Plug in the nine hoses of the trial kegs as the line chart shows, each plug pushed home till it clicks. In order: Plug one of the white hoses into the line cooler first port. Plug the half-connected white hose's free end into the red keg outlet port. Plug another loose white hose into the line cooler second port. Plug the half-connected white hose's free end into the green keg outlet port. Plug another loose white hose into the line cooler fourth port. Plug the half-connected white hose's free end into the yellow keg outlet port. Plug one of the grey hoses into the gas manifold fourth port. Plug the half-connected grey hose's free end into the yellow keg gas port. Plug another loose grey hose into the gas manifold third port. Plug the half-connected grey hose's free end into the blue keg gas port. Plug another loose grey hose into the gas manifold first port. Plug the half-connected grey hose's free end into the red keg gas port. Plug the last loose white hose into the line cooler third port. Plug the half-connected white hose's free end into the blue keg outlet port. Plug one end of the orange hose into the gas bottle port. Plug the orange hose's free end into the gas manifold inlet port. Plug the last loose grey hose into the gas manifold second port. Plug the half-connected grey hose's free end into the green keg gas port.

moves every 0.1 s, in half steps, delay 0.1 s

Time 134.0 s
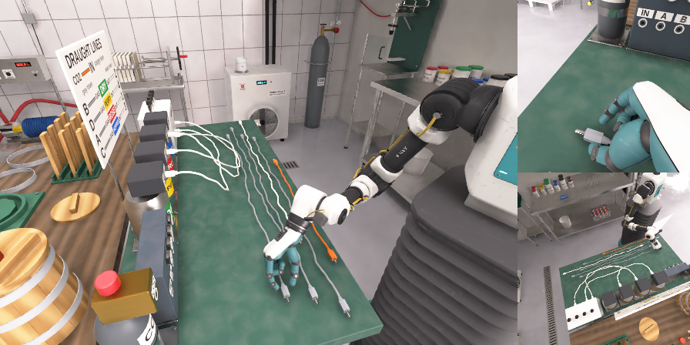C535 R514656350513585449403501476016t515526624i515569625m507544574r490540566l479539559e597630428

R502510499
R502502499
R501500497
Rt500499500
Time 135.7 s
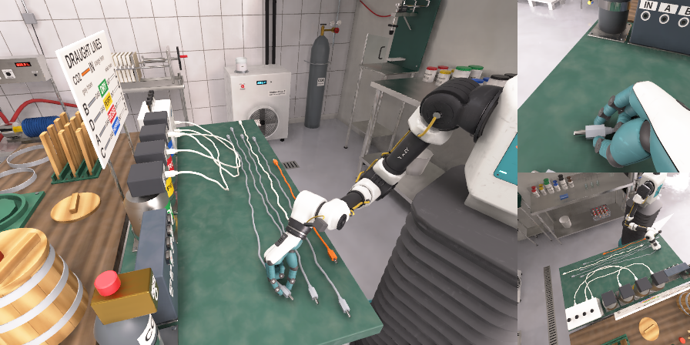C535 R515659350513585449403500476003t512535623i518561625m507544571r490540563l479539556e598631426

Rt506519493m500500497r500500497l500500498
Rt502511497i502490497m500500499r500500499l500500499
Rt497501500i500499500m500500501r500500501l500500501
R501494497t497498500i499502500m500500502
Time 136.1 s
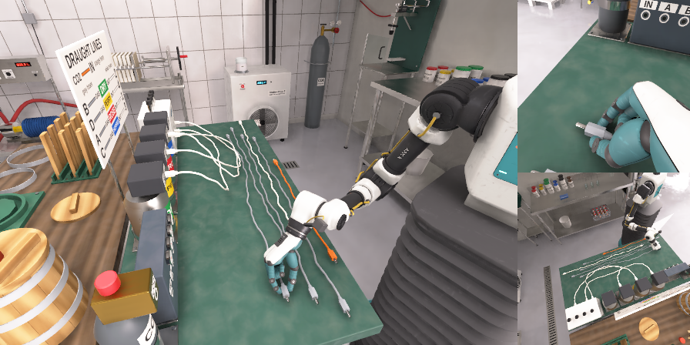C535 R515660350513585449403501476004t517533624i516561625m507544568r490540560l479540554e598631426

R501488497t497497500i499504500
R501474502t499493500i500506500m500500502r500500502l500500501
R499456509i500506500m500500502l500500502
R495442518t501496500i500503500m500500502r500500503
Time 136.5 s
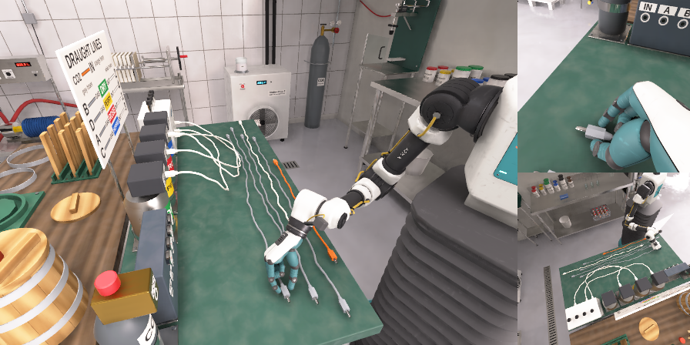C535 R515657350513585449403500476011t514529624i515565625m507544570r491540561l479540555e597631427

R493434530m499500502l500500502
R492438534m499500502r500500502l500500502
R495454529r500500502
R497472518m500500502l500500501
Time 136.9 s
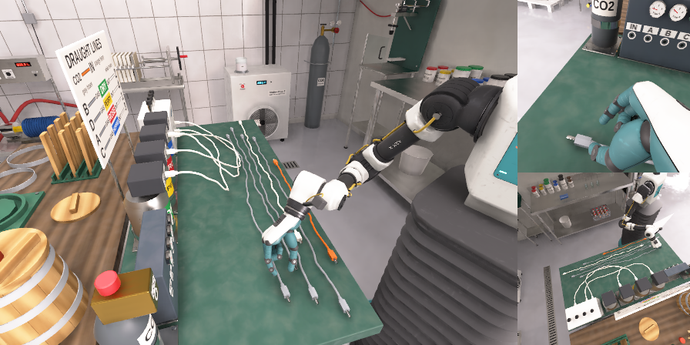C535 R513645356513585449403500476016t515526624i515569625m506544572r491540564l479540558e589621441

R500486506
Rl500499501
hold
hold
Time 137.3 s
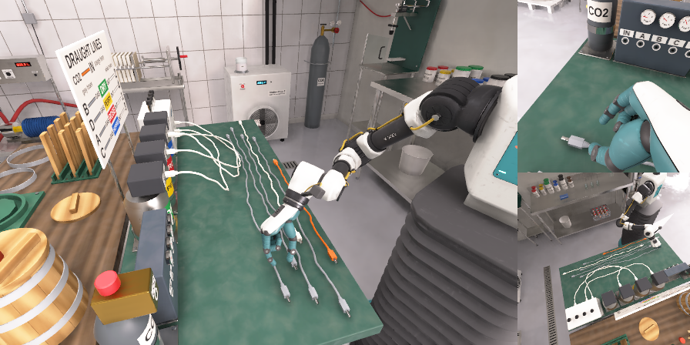C535 R513642359513585449403500476016t515525624i515569625m506544574r491540566l478539559e585614448

R501508491500498500500
R503520482
R505536471500496500500
R507546464501494502500
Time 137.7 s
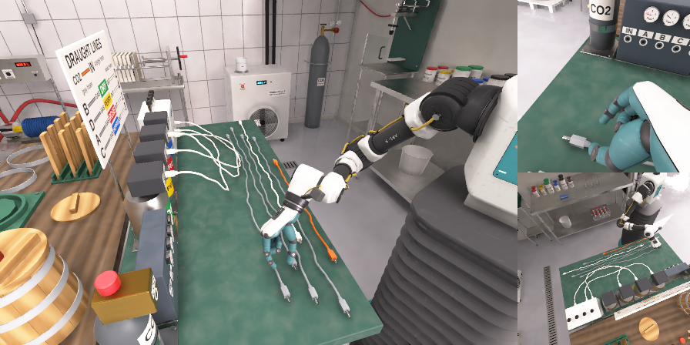C535 R513644357514585449403501475016t515525624i515569625m506544574r491540566l478539560e587618445

R506550467501494502500
R506546473500494500500
R503538484
R503530491
